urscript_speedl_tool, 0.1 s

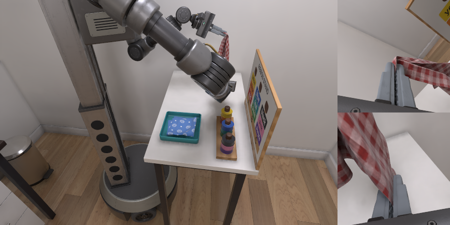R 270 574 930, 32 40 86, 94 0 -35, 2. L 243 332 985, 90 39 -17, -42 87 -27, 2. Base. Camera 1451, -4 63 77, 100 6 0

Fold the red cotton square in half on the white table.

speedl(in_tool([0.000, 0.000, 0.000, 0.00, 0.00, 0.00]), a=5) # right
rq_move(248) # right
speedl(in_tool([0.000, 0.000, 0.000, 0.00, 0.00, 0.00]), a=5) # left
rq_move(249) # left
set_base([0.000, 0.000, 0.00])
